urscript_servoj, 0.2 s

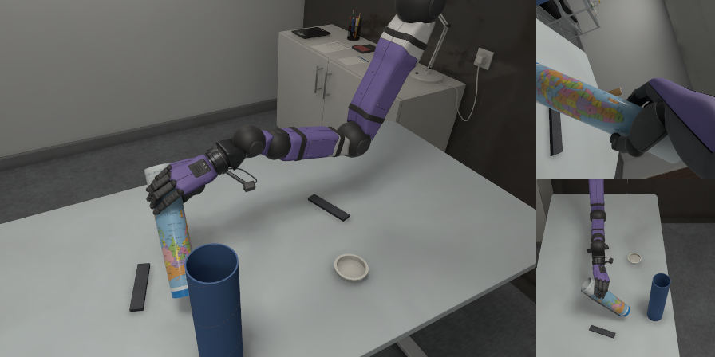R joints -2 18 94 -1 -41 -32, 674 26 218, 60 -29 -74, 77 46 44, 47, tips 15 17 122, 21 80 123, 4 78 123, -13 79 119, -28 81 107. Torso joints 360. Base. Camera 801 747 807, -38 -71 -59, -89 46 1
servoj([-0.0409, 0.3099, 1.6425, -0.0104, -0.7142, -0.5549])
rq_move(125)
set_thumb([0.015, 0.017, 0.122])
set_index([0.021, 0.080, 0.123])
set_middle([0.004, 0.078, 0.123])
set_ring([-0.013, 0.079, 0.119])
set_little([-0.028, 0.081, 0.107])
set_torso([0.360])
set_base([0.000, 0.000, 0.0000])

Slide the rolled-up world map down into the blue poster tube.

servoj([-0.0745, 0.3202, 1.7077, 0.0143, -0.7420, -0.8098])
rq_move(131)
set_thumb([0.015, 0.018, 0.121])
set_index([0.021, 0.078, 0.123])
set_ring([-0.012, 0.079, 0.119])
set_little([-0.028, 0.080, 0.107])
